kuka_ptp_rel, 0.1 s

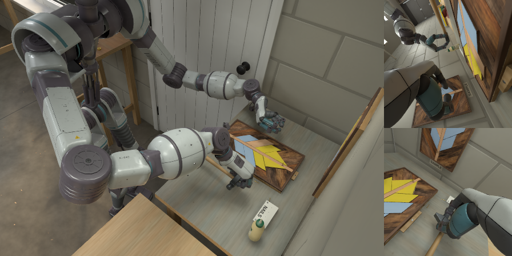R joints 91 41 -104 104 43 -61 88, 711 -97 946, -4 10 -99, 99 -10 -5, 13, tips 40 37 153, 33 73 154, 8 68 153. L joints 26 22 -5 90 98 -44 -148, 806 211 998, 98 -18 -13, 16 98 -15, 6, tips 24 -39 133, 26 -77 135, 9 -54 92. Torso joints 557. Base. Camera 787 -750 1897, -27 63 -73, 90 43 3

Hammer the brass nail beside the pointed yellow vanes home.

R: PTP_REL {A1 -0.44, A2 -0.35, A3 -0.47, A4 -0.22, A5 -1.03, A6 -0.63, A7 0.46}
R: GRIP(0.0)
R: SET_thumb({thumb_x -0.6, thumb_y -0.9, thumb_z 0.7})
R: SET_middle({middle_x 0.5, middle_y 1.0, middle_z 0.5})
L: PTP_REL {A1 0.03, A2 -0.01, A3 0.00, A4 -0.05, A5 0.01, A6 -0.02, A7 -0.02}
